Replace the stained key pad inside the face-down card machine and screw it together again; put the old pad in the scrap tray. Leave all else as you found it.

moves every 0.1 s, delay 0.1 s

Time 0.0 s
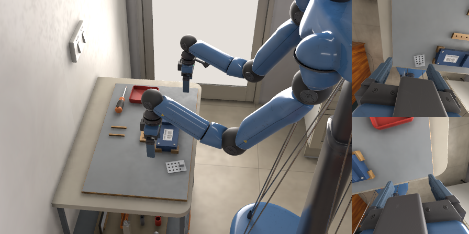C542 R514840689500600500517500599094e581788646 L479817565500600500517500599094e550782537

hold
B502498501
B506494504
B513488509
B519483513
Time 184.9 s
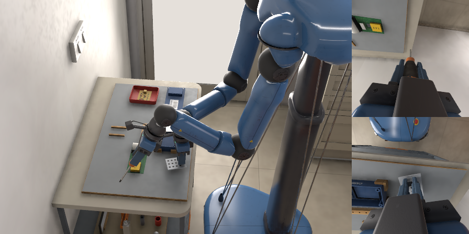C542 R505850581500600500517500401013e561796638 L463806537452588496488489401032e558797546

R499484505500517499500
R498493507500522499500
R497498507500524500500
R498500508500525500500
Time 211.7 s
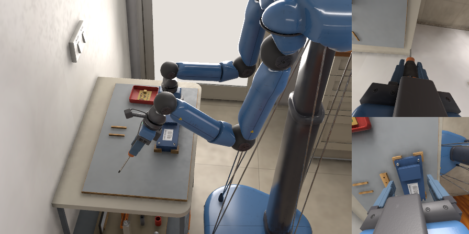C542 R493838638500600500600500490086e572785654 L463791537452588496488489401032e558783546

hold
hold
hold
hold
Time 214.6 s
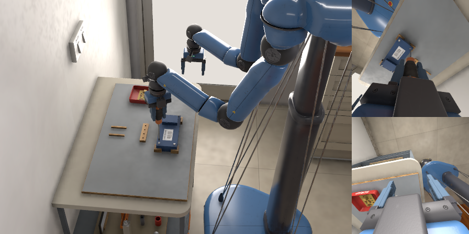C542 R521843716500600500600500490086e576783658 L482816604500600500408500462032e549777564

hold
hold
L500499501
hold
hold
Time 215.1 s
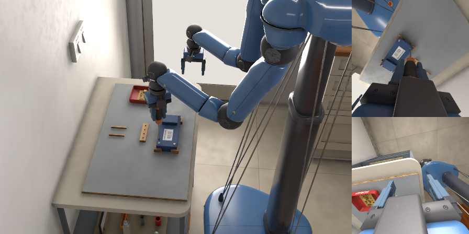C542 R521843715500600500600500490086e576783658 L482815605500600500408500462032e549777564

hold
L499506502500501500500
L499512504500502500500
L500512503500502500500
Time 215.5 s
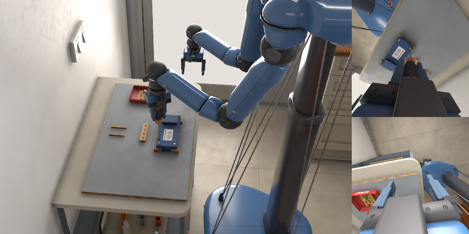C542 R521843715500600500600500490086e576783658 L482818605500600500407500463032e549777565

L500509501500503500500
L500505499500515500500
L500502500501528500500
L500502500501534500500
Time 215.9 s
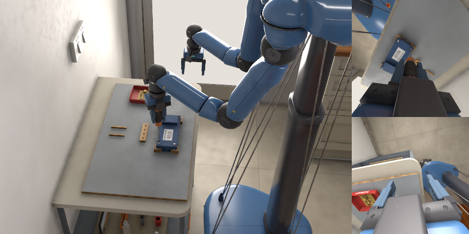C542 R521843715500600500600500490086e576783658 L482820606500600499402500479032e549777565

L500502500501537500500
L500502500501546500500
L500502500501554500500
R500500500 L501502500501558500500
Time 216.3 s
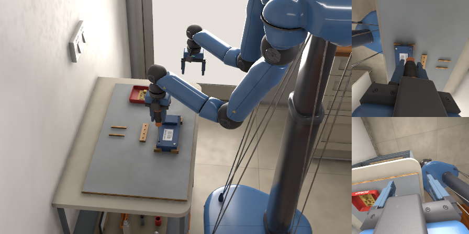C542 R521843715500600500600500490086e576783658 L482820605500600500414500551032e549777565

L501502500501559500500
L500502500501558500500
L500502499501558500500
L500502499501559500500
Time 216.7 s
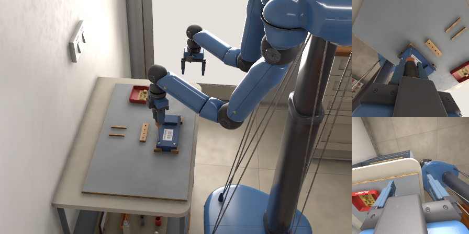C542 R521843715500600500600500490086e576783658 L482820605500600500475500597032e549777564

L500502500501559500500
L499502500500559500500
L499502500501559500500
L499502500501558500500
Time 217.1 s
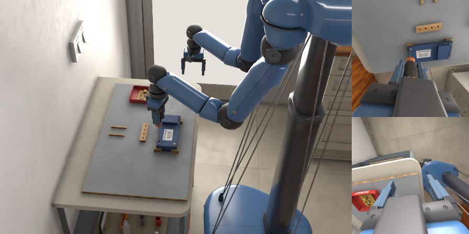C542 R521843715500600500600500490086e576783658 L482820605500600499560500580032e549777564

L499502500501558500500
L499502500501559500500
L499502500501559500500
L500502501501559500500
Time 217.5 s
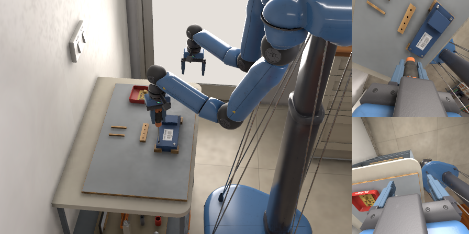C542 R521843715500600500600500490086e576783658 L482820605501600500600499504032e549777564

L500502501501559500500
L500502501501559500500
L500502501501559500500
L500502501501559500500
